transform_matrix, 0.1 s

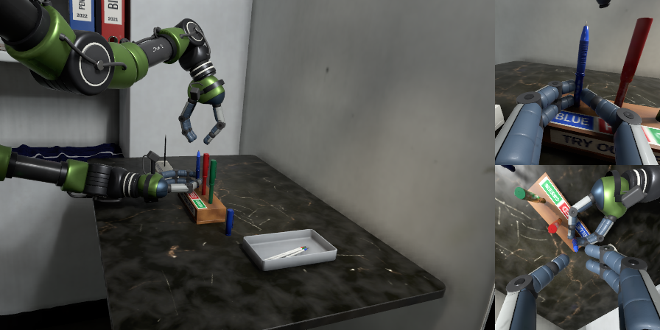R 560 248 932, -8 3 -100, -88 47 8, 21, tips 0 -20 145, 12 19 147, -12 18 146. L 556 251 814, 97 26 0, 26 -97 -1, 4, tips 0 11 144, 12 -10 146, -12 -10 146. Base. Camera 347 -709 1161, 33 90 -29, 95 -31 9
right matrix: -0.468 -0.881 -0.076 0.560 -0.884 0.467 0.027 0.248 0.011 0.080 -0.997 0.932; gripper: 0.021; thumb: 0.000 -0.020 0.145; index: 0.012 0.019 0.147; middle: -0.012 0.018 0.146
left matrix: 0.002 0.256 0.967 0.556 -0.008 -0.967 0.256 0.251 1.000 -0.008 0.000 0.814; gripper: 0.004; thumb: 0.000 0.011 0.144; index: 0.012 -0.010 0.146; middle: -0.012 -0.010 0.146
base: 0.000 0.000 0.000

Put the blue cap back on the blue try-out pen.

right matrix: -0.289 -0.944 -0.157 0.545 -0.957 0.287 0.035 0.207 0.012 0.160 -0.987 0.982; thumb: 0.000 -0.019 0.145; middle: -0.012 0.019 0.146
left matrix: 0.003 0.258 0.966 0.555 0.002 -0.966 0.258 0.251 1.000 0.001 -0.003 0.809; gripper: 0.000; thumb: 0.000 -0.002 0.138; index: 0.012 0.004 0.141; middle: -0.012 0.001 0.141
